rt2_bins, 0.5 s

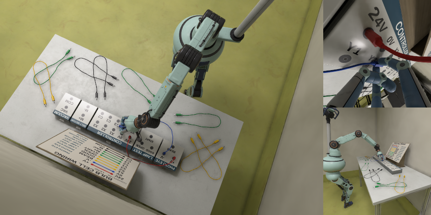R 539 -409 63, -2 -56 -83, 0 -83 56, 18, tips 0 28 100, 13 4 144, -10 3 143. Base. Camera 881 -324 1531, -31 8 -95, -9 99 11

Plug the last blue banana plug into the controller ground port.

0 129 128 168 128 128 128 248 128 128 128 128 128 128 128 128 128 128 128 128
